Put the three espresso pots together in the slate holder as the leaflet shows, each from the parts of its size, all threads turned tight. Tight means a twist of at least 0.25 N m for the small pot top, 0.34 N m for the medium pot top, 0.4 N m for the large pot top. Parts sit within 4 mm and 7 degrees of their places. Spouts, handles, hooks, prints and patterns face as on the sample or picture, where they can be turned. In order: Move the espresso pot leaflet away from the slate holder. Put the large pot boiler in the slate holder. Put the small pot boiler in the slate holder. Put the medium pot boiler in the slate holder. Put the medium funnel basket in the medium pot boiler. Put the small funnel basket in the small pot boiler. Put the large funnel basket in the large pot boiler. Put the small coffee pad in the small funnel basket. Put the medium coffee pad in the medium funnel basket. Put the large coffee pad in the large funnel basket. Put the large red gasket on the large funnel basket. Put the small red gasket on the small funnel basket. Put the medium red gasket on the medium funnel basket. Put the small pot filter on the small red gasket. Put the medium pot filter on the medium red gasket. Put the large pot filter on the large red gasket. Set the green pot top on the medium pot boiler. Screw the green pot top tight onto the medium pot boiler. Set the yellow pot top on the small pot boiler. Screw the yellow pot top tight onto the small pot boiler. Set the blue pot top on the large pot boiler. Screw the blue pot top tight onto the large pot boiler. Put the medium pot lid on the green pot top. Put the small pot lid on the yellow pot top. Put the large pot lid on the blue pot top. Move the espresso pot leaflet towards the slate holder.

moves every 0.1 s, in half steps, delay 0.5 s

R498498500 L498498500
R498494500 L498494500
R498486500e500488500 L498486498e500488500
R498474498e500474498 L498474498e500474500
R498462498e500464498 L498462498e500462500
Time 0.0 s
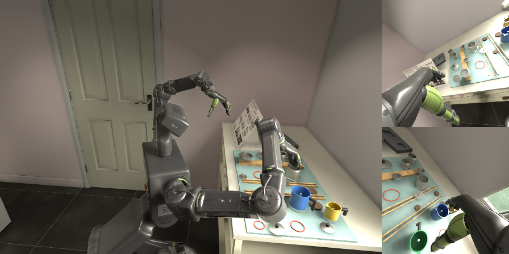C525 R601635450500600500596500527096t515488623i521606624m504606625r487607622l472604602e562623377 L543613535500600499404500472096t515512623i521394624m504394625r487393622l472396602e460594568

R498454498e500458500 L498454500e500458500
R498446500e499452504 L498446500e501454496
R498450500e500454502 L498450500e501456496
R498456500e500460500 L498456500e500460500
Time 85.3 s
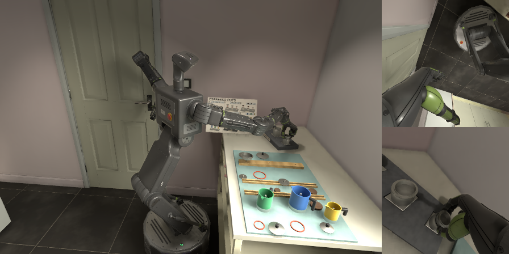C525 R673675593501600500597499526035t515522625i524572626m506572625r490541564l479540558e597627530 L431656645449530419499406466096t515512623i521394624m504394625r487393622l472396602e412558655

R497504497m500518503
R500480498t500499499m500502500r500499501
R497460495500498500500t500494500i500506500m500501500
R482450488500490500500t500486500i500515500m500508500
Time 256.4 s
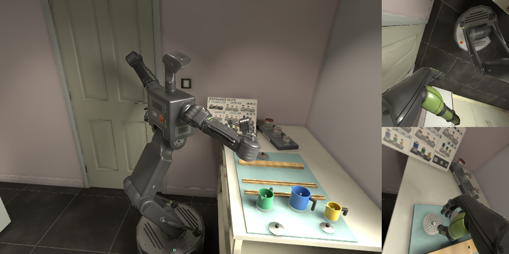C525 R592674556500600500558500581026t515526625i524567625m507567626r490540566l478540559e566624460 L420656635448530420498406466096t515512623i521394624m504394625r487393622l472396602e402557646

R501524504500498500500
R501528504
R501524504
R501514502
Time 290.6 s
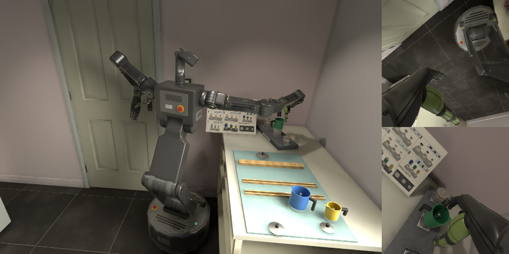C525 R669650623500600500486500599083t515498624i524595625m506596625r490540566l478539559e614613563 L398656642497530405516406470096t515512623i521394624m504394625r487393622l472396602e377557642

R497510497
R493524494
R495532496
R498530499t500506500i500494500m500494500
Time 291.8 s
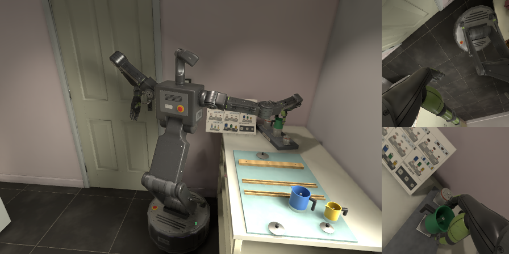C525 R668659625500600500481500598062t515508625i524586625m506585626r490540566l478539559e613615563 L398656642497530405516406470096t515512623i521394624m504394625r487393622l472396602e377557642

R500496500500492500500t504539489r500500497l500500498
R500496500500484500500t504536491i498476497m500478495r500500497l500500498
R500496500500470500500t502531493i498481498m500483497r500500497l500501498
R498496499500460500500t501524496i499485499m500487498l500501498
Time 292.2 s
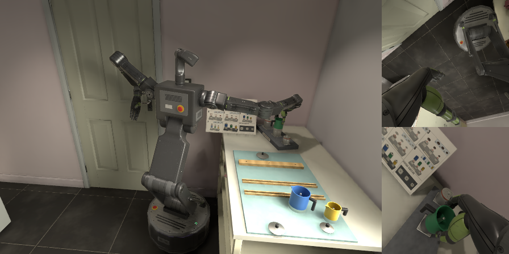C525 R668659625500600500481500598058t514513625i524586625m506585625r490540563l479539557e613615563 L398656642497530405516406470096t515512623i521394624m504394625r487393622l472396602e377557642

R498498501498470499500t498518497i499488499m500490498r500501498l500501498
Rt494514498i500490499m501493499
R495494496t491512498i501491499m501495499l500501499
R495492496t491515498i501489500m501494500r499501499l500501499
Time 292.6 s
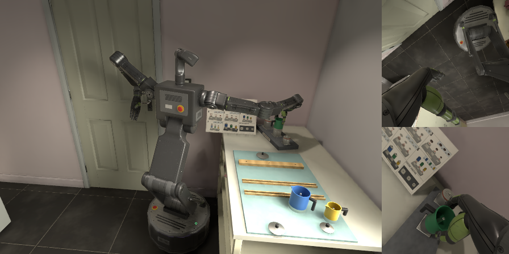C525 R668659625500600500473500596057t516512625i524585625m506584625r491540560l479539554e614617569 L398656642497530405516406470096t515512623i521394624m504394625r487393622l472396602e377557642

R497490497t494522497i500486499m501491499
R496488499t496525496i500484499m501489498r499501499
Rt497526496r500502499
hold
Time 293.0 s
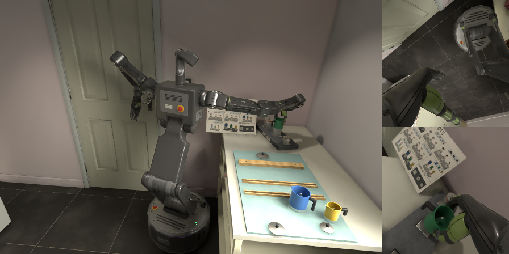C525 R669659625500600500457500590058t519511625i523585625m505582625r491541557l479540552e615618575 L398656642497530405516406470096t515512623i521394624m504394625r487393622l472396602e377557642

Rt497525496
Rt496524496
Rt502523497i498486499
Rt504523497m500489498
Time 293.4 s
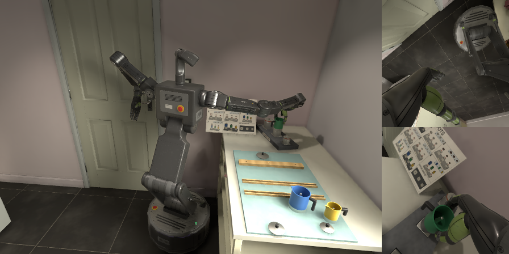C525 R668658625500600500457500590058t516511624i524585625m506582625r490542556l478541551e615617575 L398656642497530405516406470096t515512623i521394624m504394625r487393622l472396602e377557642

Rt505522497i498487499m500490498
R498492501
R498490501t504524496
hold
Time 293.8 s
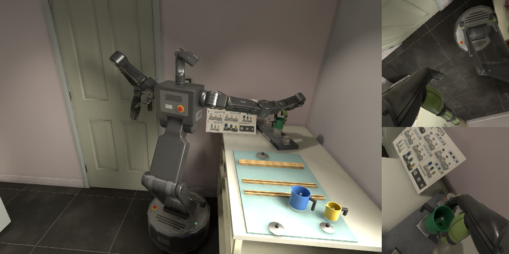C525 R668658625500600500457500590057t510511624i525584626m507583625r490543556l478541551e615617575 L398656642497530405516406470096t515512623i521394624m504394625r487393622l472396602e377557642

Rt504525496i498486498m499489498
hold
hold
R496500499t503523497i499486499m500491499
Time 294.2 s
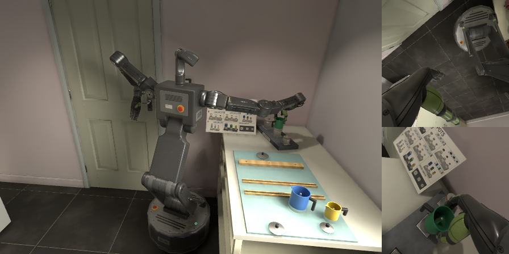C525 R668657625500600500457500590057t513511624i525584626m507582625r490543556l478541551e615617575 L398656642497530405516406470096t515512623i521394624m504394625r487393622l472396602e377557642

R496504499
R498506499t502522497i499487499
R498504499
R496502499500496500500
